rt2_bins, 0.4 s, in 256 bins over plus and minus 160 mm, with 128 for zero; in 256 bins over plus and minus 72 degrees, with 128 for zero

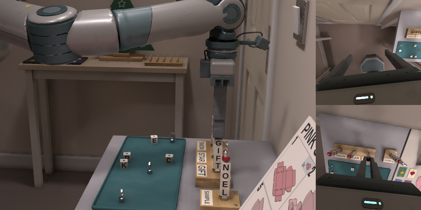R 701 -524 123, 0 0 -100, -18 -98 0, 15. L 691 -3 314, 0 0 -100, 0 -100 0, 128. Camera 485 -1440 468, 8 95 -29, 100 -9 0

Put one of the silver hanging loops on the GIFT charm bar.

0 127 128 136 128 128 128 204 128 128 128 128 128 128 0
